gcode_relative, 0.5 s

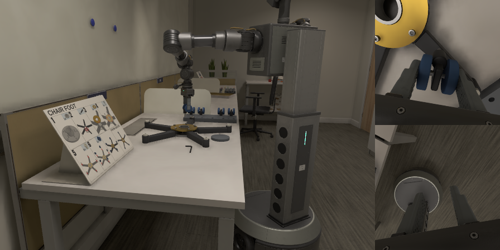R 452 -279 334, 1 0 -100, 10 -100 0, 38. L 370 447 138, -3 2 -100, 99 -10 -3, 51. Base. Camera -1134 1202 429, 87 -44 -24, -45 -89 0

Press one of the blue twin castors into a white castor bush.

T2 G91 G1 X-76.4 Y123.7 Z-0.8 A-0.8 B-0.2 C-25.6 S42.0
